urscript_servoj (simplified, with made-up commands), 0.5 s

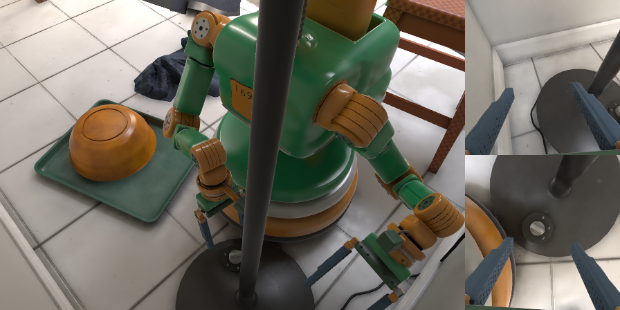R joints 35 -2 -58 107 36 -109 172, 275 70 151, 4 25 -97, 99 -14 1, 80. L joints -31 19 72 138 84 -88 152, 283 323 265, 79 -19 -59, -22 -98 2, 80. Torso joints 89. Camera 526 332 898, -44 -43 -79, -71 70 1
right: servoj([0.6045, -0.0405, -1.0090, 1.8684, 0.6244, -1.9059, 3.0074])
right: rq_move(0)
left: servoj([-0.5333, 0.3383, 1.2581, 2.4141, 1.4694, -1.5347, 2.6541])
left: rq_move(0)
set_torso([0.089])

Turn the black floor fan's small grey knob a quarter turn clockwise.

halt
